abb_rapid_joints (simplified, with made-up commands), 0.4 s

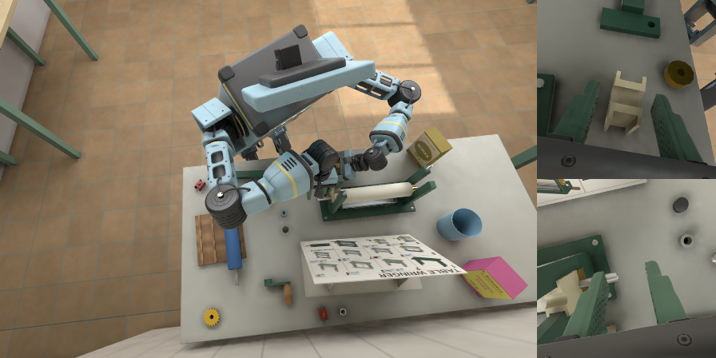R joints 138 28 -92 117 -82 96 -61, 427 -104 1076, 23 -14 -96, -51 -86 0, 36. L joints 99 43 -88 112 -57 66 -72, 343 56 924, -50 -58 -64, -76 65 1, 49. Torso joints 421. Base. Camera 578 -398 1962, -31 21 -93, 59 81 -2
T_ROB_R: MoveAbsJ [137.9,28.0,-92.2,117.2,-81.7,96.2,-61.4], v10, fine, tool0;
T_ROB_R: g_MoveTo 36.0;
T_ROB_L: MoveAbsJ [99.0,42.5,-87.6,112.3,-56.7,65.7,-72.4], v10, fine, tool0;
T_ROB_L: g_MoveTo 49.4;
Set_torso [421.5];
Set_base [0.0,0.0,0.0];

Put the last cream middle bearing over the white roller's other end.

T_ROB_L: MoveAbsJ [99.2,42.6,-87.5,112.5,-56.9,65.7,-72.2], v10, fine, tool0;
T_ROB_L: g_MoveTo 3.7;
Set_base [0.1,0.0,0.0];
